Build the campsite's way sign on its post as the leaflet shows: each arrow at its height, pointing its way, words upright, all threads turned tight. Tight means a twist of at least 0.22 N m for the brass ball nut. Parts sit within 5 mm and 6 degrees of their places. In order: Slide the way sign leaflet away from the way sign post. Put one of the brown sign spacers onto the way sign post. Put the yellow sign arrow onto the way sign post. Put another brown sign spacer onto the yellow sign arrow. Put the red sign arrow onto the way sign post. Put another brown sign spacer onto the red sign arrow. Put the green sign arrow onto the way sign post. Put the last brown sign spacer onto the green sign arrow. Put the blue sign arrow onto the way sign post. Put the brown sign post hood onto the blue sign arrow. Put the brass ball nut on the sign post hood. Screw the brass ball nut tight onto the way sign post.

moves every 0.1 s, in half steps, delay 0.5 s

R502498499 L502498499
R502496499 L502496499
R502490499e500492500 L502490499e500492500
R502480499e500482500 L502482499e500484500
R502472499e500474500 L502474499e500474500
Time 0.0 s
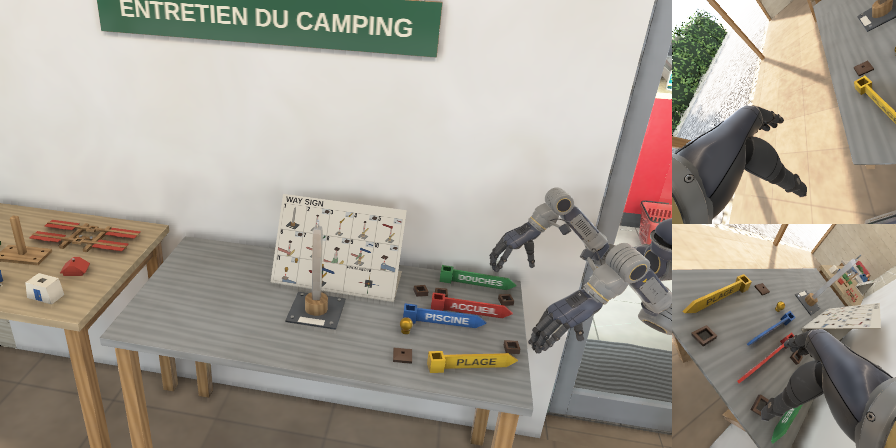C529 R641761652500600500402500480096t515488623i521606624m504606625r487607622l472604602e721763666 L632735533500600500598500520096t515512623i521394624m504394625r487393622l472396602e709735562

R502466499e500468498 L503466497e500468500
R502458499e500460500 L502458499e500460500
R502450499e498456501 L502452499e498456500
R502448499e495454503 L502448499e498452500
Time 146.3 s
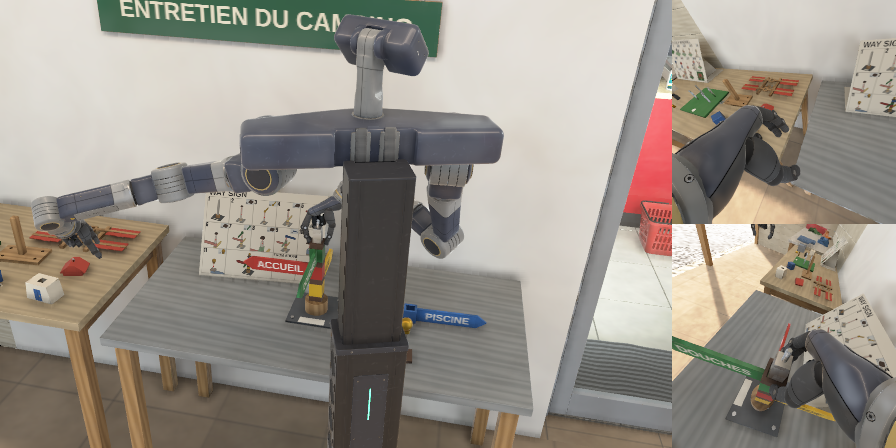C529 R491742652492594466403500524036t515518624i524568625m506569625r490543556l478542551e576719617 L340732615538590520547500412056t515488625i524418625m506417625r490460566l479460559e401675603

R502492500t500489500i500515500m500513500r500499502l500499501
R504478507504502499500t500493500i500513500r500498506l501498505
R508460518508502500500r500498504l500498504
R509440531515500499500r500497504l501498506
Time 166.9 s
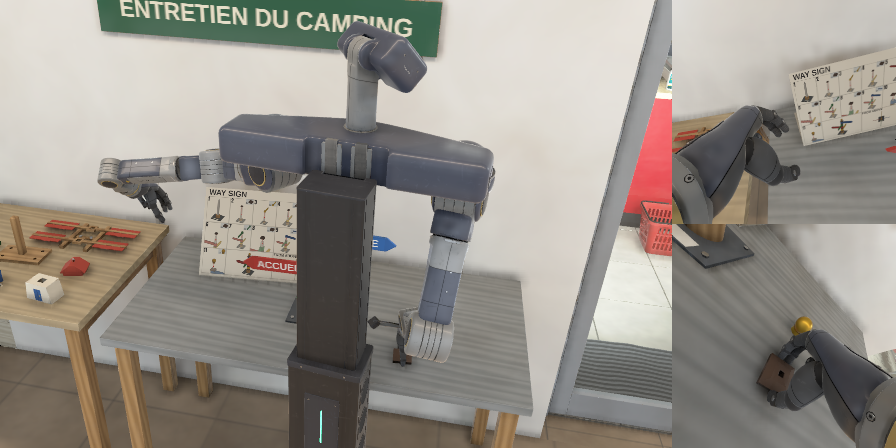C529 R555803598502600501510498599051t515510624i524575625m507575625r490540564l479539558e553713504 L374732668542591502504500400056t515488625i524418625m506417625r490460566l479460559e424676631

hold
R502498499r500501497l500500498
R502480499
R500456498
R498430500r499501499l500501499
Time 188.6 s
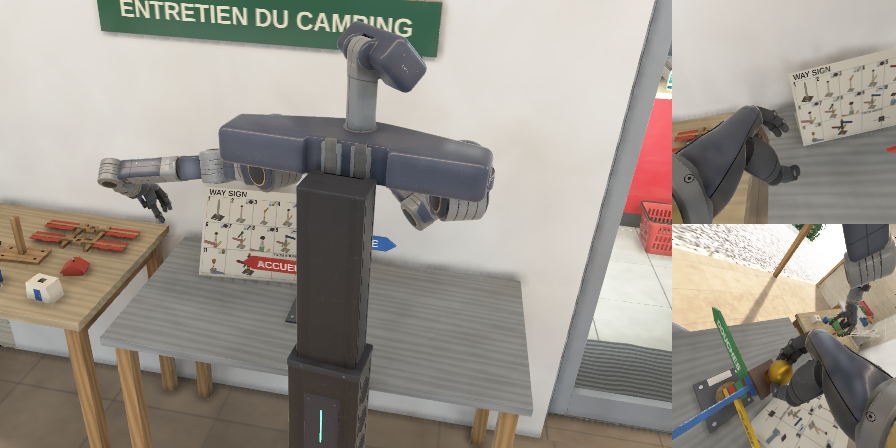C529 R490718650494600500409494460028t515522624i524566625m506564626r490543556l478542551e560690606 L374732668542591502504500400056t515488625i524418625m506417625r490460566l479460559e424676631

R503500497500522500500
R502500499500542500500
R502500499500562500500
R503498497502576500500
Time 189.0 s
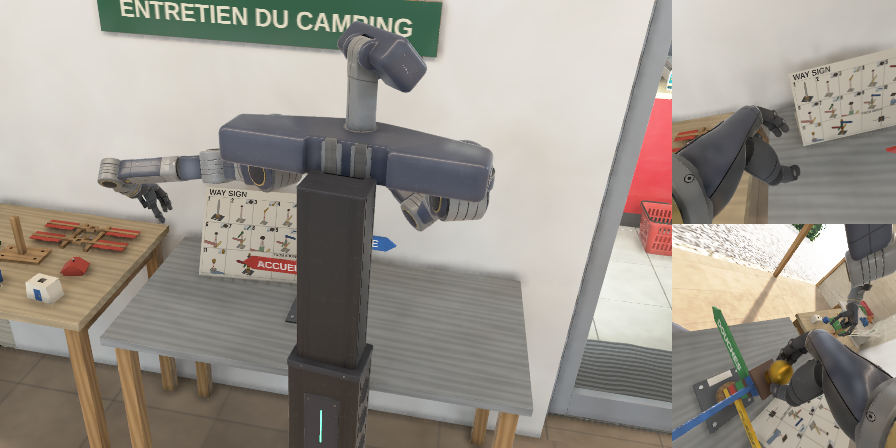C529 R490719650494600500409494460028t515522624i524566625m506563626r490543556l478542551e560691606 L374732668542591502504500400056t515488625i524418625m506417625r490460566l479460559e424676631

R503498497502582500500
R503498497500586500500
R503498497500586500500
R503498497500586500500
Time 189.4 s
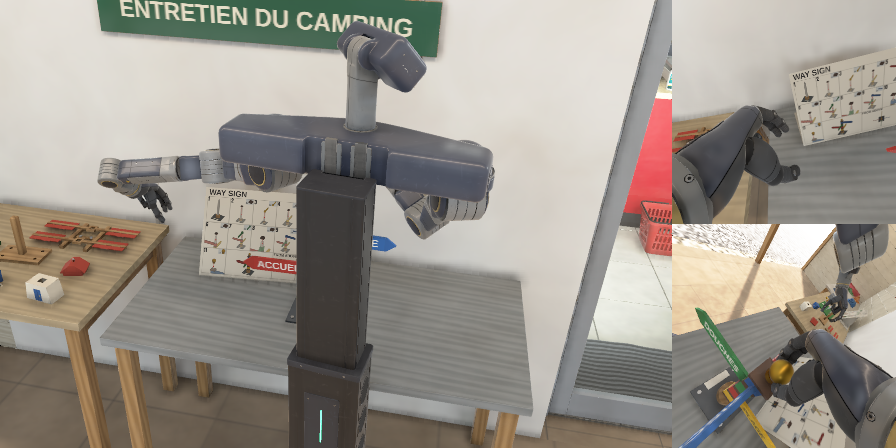C529 R490719650494600501402495482026t514523624i524565625m506563625r490543556l478542551e563695603 L374732668542591502504500400056t515488625i524418625m506417625r490460566l479460559e424676631

R503498497500586500500
R503498497500588498500
R501498494500586498500
R501498494502580499500
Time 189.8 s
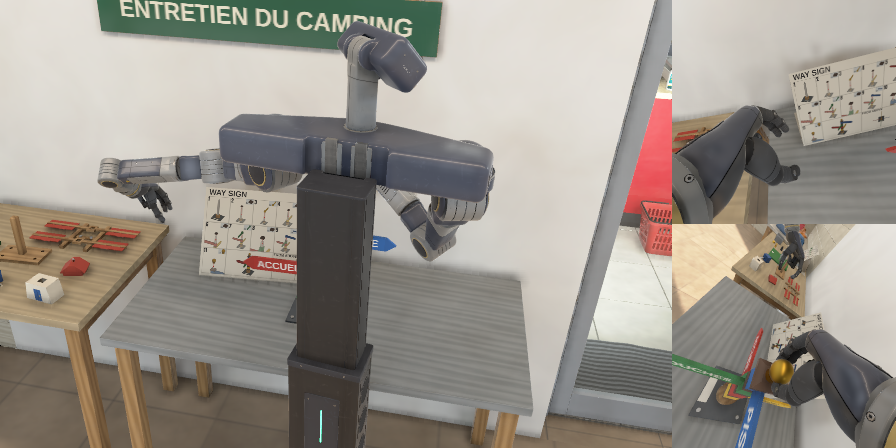C529 R491719651496600504410495543026t514523624i524565625m506563625r490543556l478542551e566706594 L374732668542591502504500400056t515488625i524418625m506417625r490460566l479460559e424676631

R501496496502570499500
R501496496500542500500t503509498i498494499
R501496496500516500500
hold
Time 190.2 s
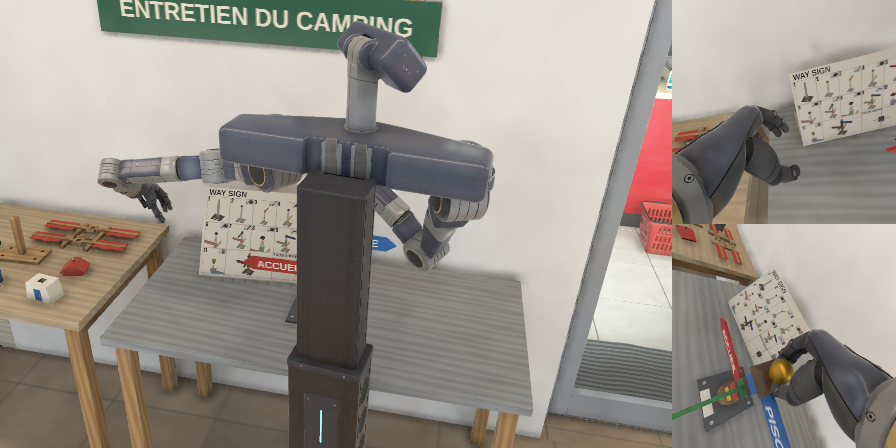C529 R491719651499600505454495589026t514523624i524565625m506563625r490543556l478542551e562710588 L374732668542591502504500400056t515488625i524418625m506417625r490460566l479460559e424676631

hold
R501498496500502498500t502507499i500496499m500496498
R501498496500504500500t501503500i500499500m500499500
R501498496500506500500t500499500i500501500m500501500
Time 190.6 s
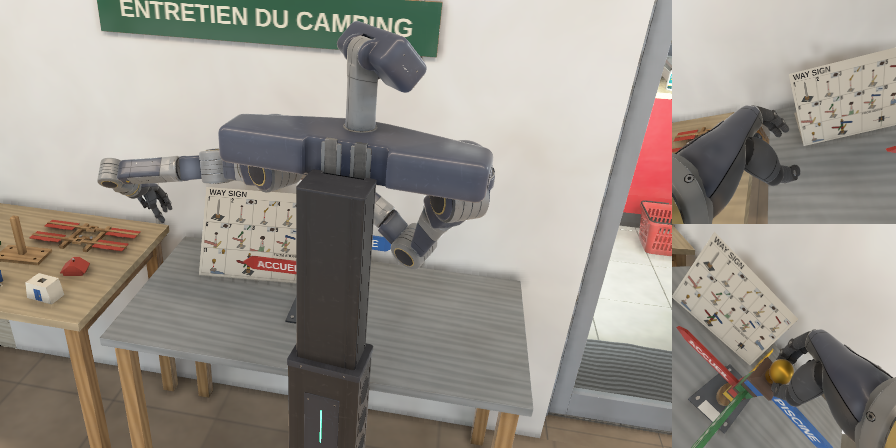C529 R492719650501600506493494600026t514523624i523565625m506563626r490543556l478542551e554708588 L374732668542591502504500400056t515488625i524418625m506417625r490460566l479460559e424676631

R501498496500506500500t500498500i500502500m500502500
R500498498500506500500t500497500i500503500m500504500
R500498498500498500500t500496500i500504500m500504500
R501498496496462499500t501488500i500513500m500516500r500498504l500499504
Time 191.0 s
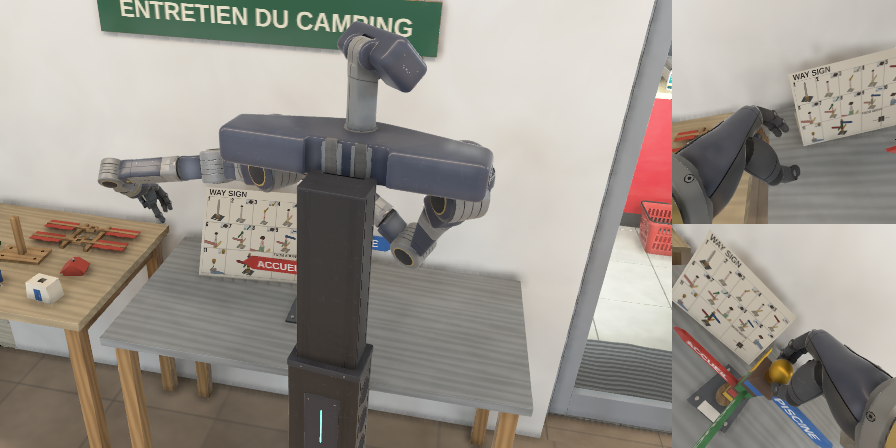C529 R492720650502600506495494600026t514523624i523565625m506563625r490543556l478542551e553708589 L374732668542591502504500400056t515488625i524418625m506417625r490460566l479460559e424676631

R501496496494422499500t501481500i500520500m500523500r500499504l500499503e548506505
R503494497496410499500t501485500i500519500m500521499r500498507l501498506
R500492498496412499500t500492500l500500503
R491492502496418501500t500499500r500500504l500500503
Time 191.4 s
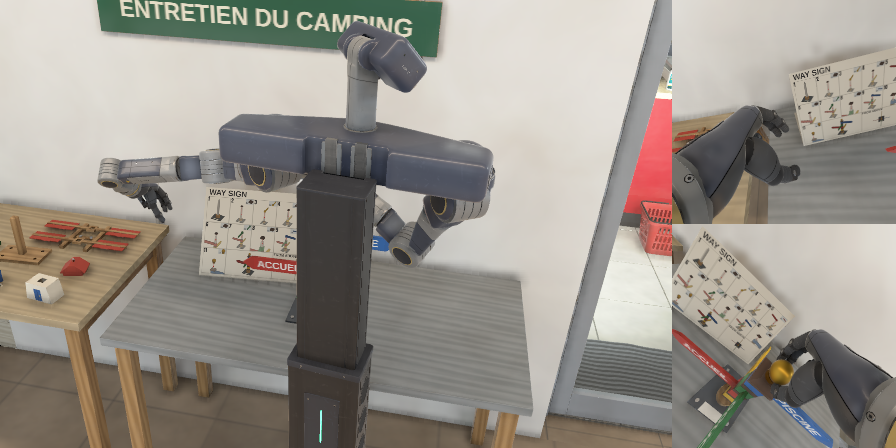C529 R491719651502600506499494600032t514520624i523568626m507566626r490543556l478542551e552708589 L374732668542591502504500400056t515488625i524418625m506417625r490460566l479460559e424676631

R482494506496426501500m500501500r500500502l500500502
R476494507496440501500r500500502
R475494508498458501500
R480496507500478502500r500500502l500500501
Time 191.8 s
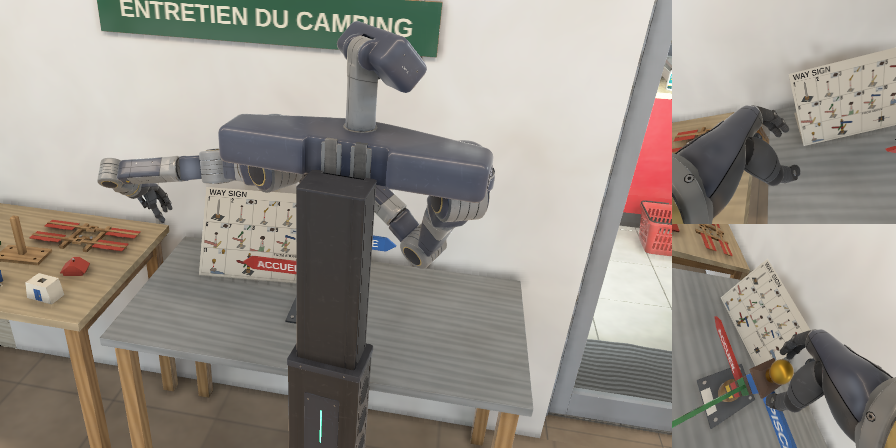C529 R491719650501600503448498585070t515503624i523588626m507589626r490541562l478540556e560709590 L374732668542591502504500400056t515488625i524418625m506417625r490460566l479460559e424676631

R486498505
R488498499500500500500t499507501
R487498495t498510501l501499501
R485498492t498512501
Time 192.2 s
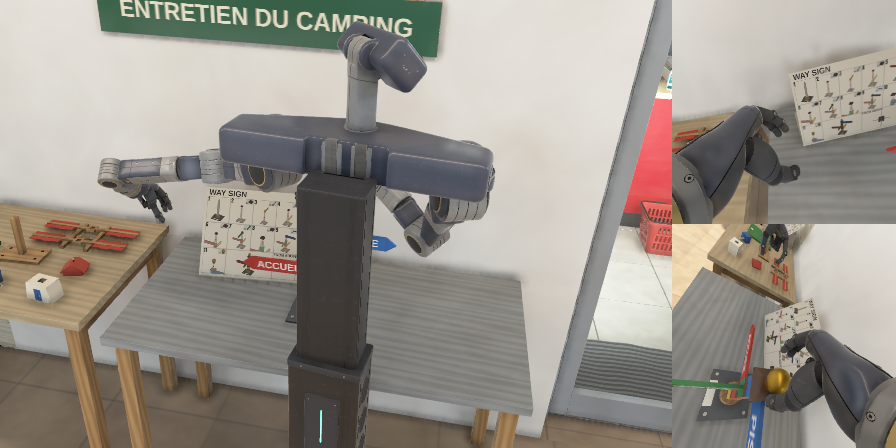C529 R487718652500600500413500549073t515503624i523591626m507591625r490541565l478540558e562704596 L374732668542591502504500400056t515488625i524418625m506417625r490460566l479460559e424676631

R485498492t500514501
R483498492t501516501
R481498495t500518501
R480498499t498520500
